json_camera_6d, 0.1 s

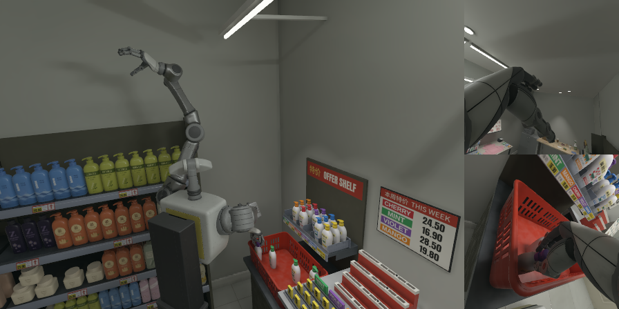R 187 663 1754, 10 99 2, 96 -9 -25, 18, tips 16 35 133, 25 70 135, 7 69 134, -11 44 68. L -525 -461 1194, -96 26 -5, 11 58 81, 104, tips 9 10 133, 25 -112 135, 6 -113 135, -11 -113 131. Base. Camera 1855, -7 -97 -25
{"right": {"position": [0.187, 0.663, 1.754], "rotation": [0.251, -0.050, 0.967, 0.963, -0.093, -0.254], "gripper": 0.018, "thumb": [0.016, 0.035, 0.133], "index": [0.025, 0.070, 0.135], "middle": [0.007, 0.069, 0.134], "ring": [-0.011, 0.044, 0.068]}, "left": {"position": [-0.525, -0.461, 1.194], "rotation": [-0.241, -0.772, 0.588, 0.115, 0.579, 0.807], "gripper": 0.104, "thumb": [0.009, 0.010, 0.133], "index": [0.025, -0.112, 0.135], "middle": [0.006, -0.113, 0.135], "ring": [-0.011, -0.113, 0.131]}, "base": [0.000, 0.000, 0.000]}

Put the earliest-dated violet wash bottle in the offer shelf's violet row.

{"right": {"position": [0.187, 0.651, 1.751], "rotation": [0.250, -0.051, 0.967, 0.963, -0.093, -0.254], "gripper": 0.003, "thumb": [0.018, 0.054, 0.127], "index": [0.024, 0.059, 0.132], "middle": [0.006, 0.058, 0.130], "ring": [-0.011, 0.044, 0.066]}, "left": {"position": [-0.525, -0.461, 1.193], "rotation": [-0.241, -0.772, 0.588, 0.114, 0.579, 0.807], "gripper": 0.104, "thumb": [0.009, 0.010, 0.133], "index": [0.025, -0.112, 0.135], "middle": [0.006, -0.113, 0.135], "ring": [-0.011, -0.113, 0.131]}, "base": [0.000, 0.000, 0.000]}
